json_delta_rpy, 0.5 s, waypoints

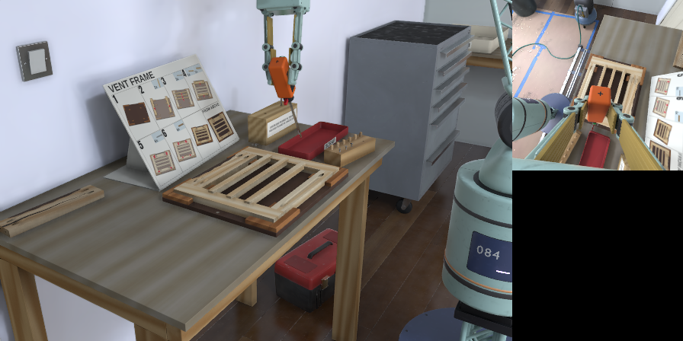R 279 -556 290, 28 15 -95, 18 -98 -10, 41. Camera 1458 133 627, -77 -50 -40, -54 84 -1

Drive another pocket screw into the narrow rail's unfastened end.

{"arm": {"position": {"x": -143.3, "y": 82.5, "z": 34.4}, "rotation": {"roll": 0.3, "pitch": -23.0, "yaw": 2.5}, "grip": 0.18}}
